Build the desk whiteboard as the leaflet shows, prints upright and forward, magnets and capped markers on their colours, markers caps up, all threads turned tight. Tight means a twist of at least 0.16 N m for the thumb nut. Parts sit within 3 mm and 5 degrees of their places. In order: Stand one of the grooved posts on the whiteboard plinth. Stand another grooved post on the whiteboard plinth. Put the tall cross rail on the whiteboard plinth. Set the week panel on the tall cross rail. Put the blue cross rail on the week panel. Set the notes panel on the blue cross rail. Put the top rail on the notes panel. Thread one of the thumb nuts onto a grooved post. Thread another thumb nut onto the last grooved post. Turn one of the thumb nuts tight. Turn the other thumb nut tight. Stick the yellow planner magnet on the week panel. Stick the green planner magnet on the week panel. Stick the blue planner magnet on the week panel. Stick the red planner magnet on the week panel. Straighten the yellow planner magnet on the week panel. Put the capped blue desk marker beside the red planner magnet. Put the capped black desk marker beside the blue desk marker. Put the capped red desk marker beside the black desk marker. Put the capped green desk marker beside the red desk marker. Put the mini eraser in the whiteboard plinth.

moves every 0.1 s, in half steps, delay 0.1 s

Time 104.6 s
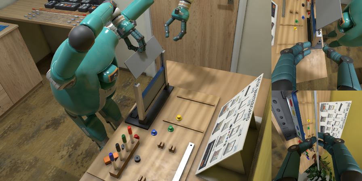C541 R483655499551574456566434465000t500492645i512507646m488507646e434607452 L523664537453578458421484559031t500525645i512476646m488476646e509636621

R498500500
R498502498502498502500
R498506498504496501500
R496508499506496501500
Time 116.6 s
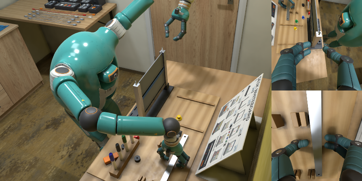C541 R506743406500600501586501450036t500473629i512526631m488526631e432670412 L523664537453578458421484559031t500525645i512476646m488476646e509636621

Ri500495500m500495500
Ri500495500m500495500
Rt500501500i500495500m500495500
Rt500501500i500495500m500495500
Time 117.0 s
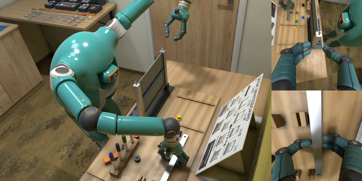C541 R506743406500600501586501450024t500479629i512520631m488520631e432670412 L523664537453578458421484559031t500525645i512476646m488476646e509636621

Rt500503500i500495500m500495500
Rt500499500i500498500m500499500
Rt500503498i500497498m500497498
Rt500508495i500494496m500493496
Rt500513493i500491495m500490495
Rm500491496
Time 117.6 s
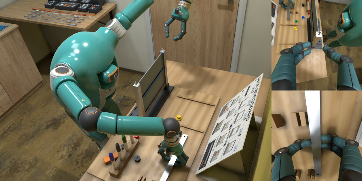C541 R506743406500600501586501449020t500480629i512516630m488516630e432670412 L523664537453578458421484559031t500525645i512476646m488476646e509636621

Rt500512495i500490496m500490496
hold
Rt500512494
hold
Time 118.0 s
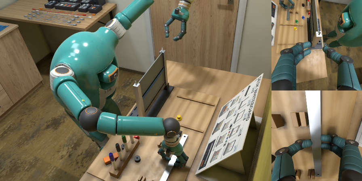C541 R506743406500600501586501450019t500481629i512516630m488516630e432670412 L523664537453578458421484559031t500525645i512476646m488476646e509636621

hold
R500484500
R500464502
R499438508498500498500
R497418519e483454495
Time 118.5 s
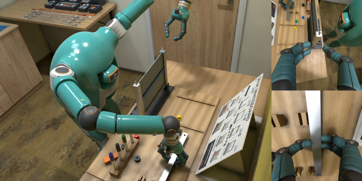C541 R506739406500600501586501450019t500481629i512516630m488516630e432669411 L523664537453578458421484559031t500525645i512476646m488476646e509636621

R495410541497500494500e481444493
R492414562497500492500e477448494
R491418572496500490500e479452497
R494422576496500490500
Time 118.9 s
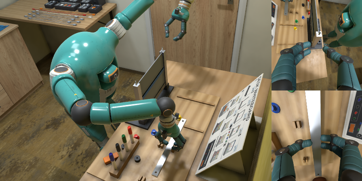C541 R504718416505600498586495450019t500481629i512516630m488516630e426655410 L523664537453578458421484559031t500525645i512476646m488476646e509636621

R495428580497500492500
R495428580495500493500
R495428582494500491500
R493430584496500490500
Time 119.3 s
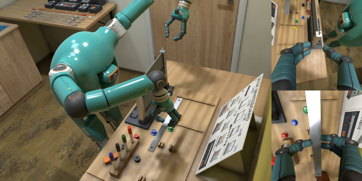C541 R503702434512599494586487450019t500481629i512516630m488516630e426647412 L524664537453578458421484559031t500525645i512476646m488476646e509636621

R495432584496500490500e510454523
R495432584496500490500
R491432584497500492500
R489432585497500492500
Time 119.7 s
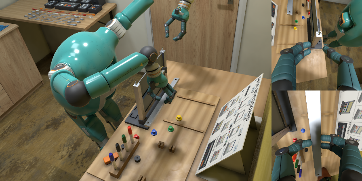C541 R502687452519598490584478451019t500481629i512516630m488516630e429637418 L523664537453578458421484559031t500525645i512476646m488476646e509636621

R487434583497498492500
R483434584497498494500
R479434582497500494500
R475436583497500492500
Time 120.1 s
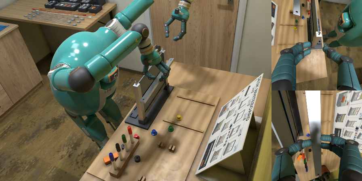C541 R499674469524596488584473452019t500481629i512516630m488516630e432630424 L523664537453578458421484559031t500525645i512476646m488476646e509636621

R474446589493500485500e509448553
R476464591489500480500e507448558
R482498576486500478500
R490528552488500478500
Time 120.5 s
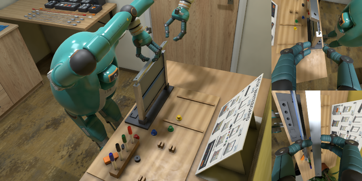C541 R494662490536591480579459454019t500481629i512516630m488516630e436618438 L523664537453578458421484559031t500525645i512476646m488476646e509636621

R496532525494498487500
R499522506
R500510500
hold
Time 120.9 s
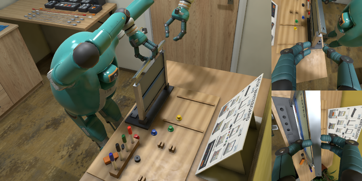C541 R493668495544587476575450457019t500481629i512516630m488516630e438618440 L523664537453578458421484559031t500525645i512476646m488476646e509636621

hold
R498504498
R495508495
R493510493500502502500
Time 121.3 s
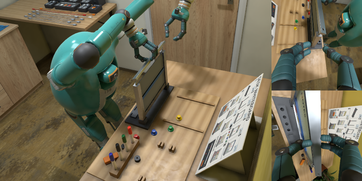C541 R493669495543587477576451457019t500481629i512516630m488516630e437619439 L523664537453578458421484559031t500525645i512476646m488476646e509636621

R493510495m500489494
R496506499
hold
hold
